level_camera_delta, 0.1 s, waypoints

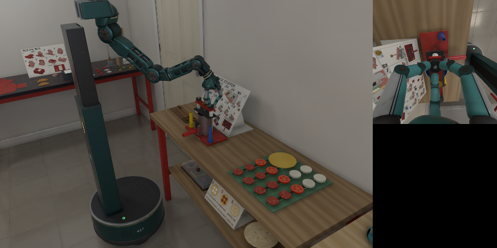R 106 671 1529, 0 100 0, -99 0 11, 23, tips 0 -20 152, 17 10 153, -17 10 153. Base. Camera 906, -2 46 89, 100 5 0

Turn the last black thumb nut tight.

R499500501500439500501t500500501i499500500m500500500 B500500500
